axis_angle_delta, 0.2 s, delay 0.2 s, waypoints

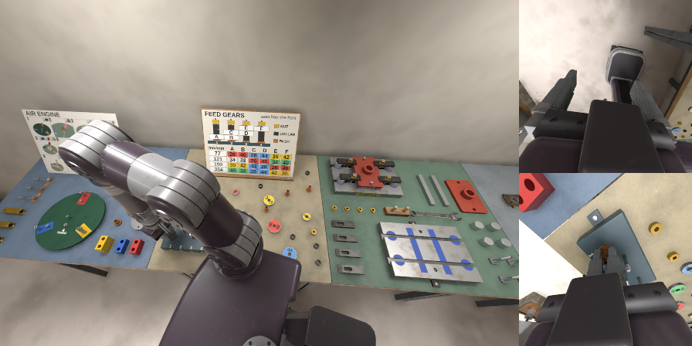R 362 -217 72, -1 0 -100, -16 -99 0, 12. L 356 284 237, 0 0 -100, 0 -100 0, 94. Base. Head -72 54. Camera -37 -69 827, 18 -55 -81, -95 -30 0

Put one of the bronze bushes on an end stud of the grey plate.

right position: 0.0 0.0 -1.5; rotation: 0.62 -0.78 0.05 0.4; gripper: 0.0
left position: 0.1 0.0 0.0
base: 0.0 0.0 0.0
head: 0.3 0.0
